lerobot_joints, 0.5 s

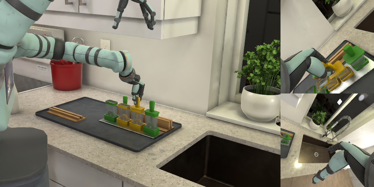R joints 138 44 -92 100 -106 93 -124, 405 14 463, 0 0 -100, 100 0 0, 81, tips 13 -10 103, 18 89 104, 3 90 105. L joints 48 65 -51 103 71 -101 119, 513 350 126, 0 -2 -100, -76 -65 1, 3, tips 12 -26 104, 14 -45 105, 5 -38 53. Torso joints 381. Base. Camera 174 -921 563, 25 92 -29, 97 -26 2
{"right_j1.pos": 137.6, "right_j2.pos": 44.4, "right_j3.pos": -91.8, "right_j4.pos": 100.0, "right_j5.pos": -106.1, "right_j6.pos": 92.8, "right_j7.pos": -124.4, "right_grip.pos": 100, "right_thumb_x.pos": 12.6, "right_thumb_y.pos": -10.3, "right_thumb_z.pos": 103.3, "right_index_x.pos": 17.8, "right_index_y.pos": 89.0, "right_index_z.pos": 104.3, "right_middle_x.pos": 3.4, "right_middle_y.pos": 89.6, "right_middle_z.pos": 105.3, "left_j1.pos": 47.9, "left_j2.pos": 65.0, "left_j3.pos": -51.1, "left_j4.pos": 102.7, "left_j5.pos": 71.2, "left_j6.pos": -101.4, "left_j7.pos": 119.3, "left_grip.pos": 4, "left_thumb_x.pos": 12.4, "left_thumb_y.pos": -25.7, "left_thumb_z.pos": 104.1, "left_index_x.pos": 13.8, "left_index_y.pos": -44.9, "left_index_z.pos": 104.9, "left_middle_x.pos": 5.2, "left_middle_y.pos": -38.0, "left_middle_z.pos": 52.8, "t1.pos": 381.1, "forward.pos": 0.0, "left.pos": 0.0, "turn_left.pos": 0.0}

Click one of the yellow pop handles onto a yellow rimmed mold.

{"right_j1.pos": 137.4, "right_j2.pos": 43.9, "right_j3.pos": -91.9, "right_j4.pos": 99.3, "right_j5.pos": -106.1, "right_j6.pos": 92.7, "right_j7.pos": -124.8, "right_grip.pos": 100, "right_thumb_x.pos": 12.6, "right_thumb_y.pos": -10.3, "right_thumb_z.pos": 103.3, "right_index_x.pos": 17.8, "right_index_y.pos": 89.0, "right_index_z.pos": 104.3, "right_middle_x.pos": 3.4, "right_middle_y.pos": 89.6, "right_middle_z.pos": 105.3, "left_j1.pos": 46.8, "left_j2.pos": 63.5, "left_j3.pos": -51.8, "left_j4.pos": 100.7, "left_j5.pos": 68.6, "left_j6.pos": -99.2, "left_j7.pos": 118.3, "left_grip.pos": 0, "left_thumb_x.pos": 15.9, "left_thumb_y.pos": -51.0, "left_thumb_z.pos": 93.1, "left_index_x.pos": 18.6, "left_index_y.pos": -20.7, "left_index_z.pos": 92.1, "left_middle_x.pos": 5.2, "left_middle_y.pos": -38.0, "left_middle_z.pos": 52.6, "t1.pos": 380.8, "forward.pos": -0.1, "left.pos": 0.1, "turn_left.pos": 0.0}
